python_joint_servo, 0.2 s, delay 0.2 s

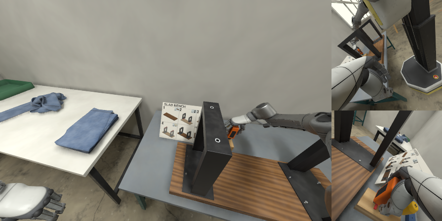R joints 68 66 -116 49 -6 62 63, 646 -491 825, 0 0 -100, 27 96 0, 51, tips 13 16 134, 25 83 136, 6 83 135, -11 84 131. L joints -29 57 33 132 -75 95 114, 228 361 950, 0 0 -100, -6 100 0, 22, tips 15 -32 134, 26 -70 135, 7 -69 135, -11 -44 71. Torso joints 709. Base. Head -2 37. Camera 140 -3 1421, 79 -3 -61, -4 -100 0
right.servo_j([1.186, 1.161, -2.021, 0.855, -0.099, 1.083, 1.098])
right.gripper.move(0.051)
right.move_thumb(0.013, 0.016, 0.134)
right.move_index(0.025, 0.083, 0.136)
right.move_middle(0.006, 0.083, 0.135)
right.move_ring(-0.011, 0.084, 0.131)
left.servo_j([-0.508, 0.987, 0.571, 2.296, -1.309, 1.665, 1.988])
left.gripper.move(0.022)
left.move_thumb(0.015, -0.032, 0.134)
left.move_index(0.026, -0.070, 0.135)
left.move_middle(0.007, -0.069, 0.135)
left.move_ring(-0.011, -0.044, 0.071)
torso.move(0.709)
base.move(0.000, 0.000, 0.000)
head.move(-0.036, 0.652)

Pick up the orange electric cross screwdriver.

right.gripper.move(0.038)
right.move_thumb(0.014, 0.023, 0.134)
right.move_index(0.025, 0.078, 0.135)
right.move_middle(0.006, 0.075, 0.135)
right.move_ring(-0.011, 0.076, 0.131)
left.move_ring(-0.011, -0.043, 0.071)
